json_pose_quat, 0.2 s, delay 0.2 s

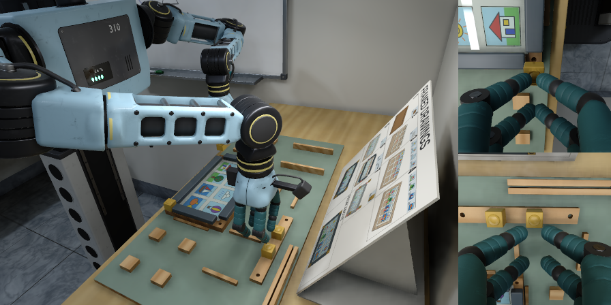R 542 -120 81, 0 0 -100, 2 -100 0, 13, tips 19 -14 131, 19 14 131, -19 14 131, -19 -14 131. L 298 187 80, 0 0 -100, -100 0 0, 3, tips 19 9 131, 19 -11 131, -19 -5 131, -19 6 130. Base. Camera 720 -497 492, -44 74 -50, 88 47 -9
{"right": {"position": [0.542, -0.120, 0.081], "rotation": [0.002, -1.000, -0.008, 0.001], "gripper": 0.013, "thumb": [0.019, -0.014, 0.131], "index": [0.019, 0.014, 0.131], "middle": [-0.019, 0.014, 0.131], "ring": [-0.019, -0.014, 0.131]}, "left": {"position": [0.298, 0.187, 0.080], "rotation": [0.003, 0.706, -0.708, 0.000], "gripper": 0.003, "thumb": [0.019, 0.009, 0.131], "index": [0.019, -0.011, 0.131], "middle": [-0.019, -0.005, 0.131], "ring": [-0.019, 0.006, 0.130]}, "base": [0.000, 0.000, 0.000]}

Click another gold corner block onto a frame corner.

{"right": {"position": [0.542, -0.120, 0.080], "index": [0.019, 0.015, 0.131]}, "left": {"position": [0.297, 0.181, 0.063], "rotation": [0.004, 0.706, -0.709, 0.007], "gripper": 0.000, "thumb": [0.019, -0.001, 0.127], "index": [0.019, 0.004, 0.125], "middle": [-0.019, 0.008, 0.124], "ring": [-0.019, -0.006, 0.124]}}
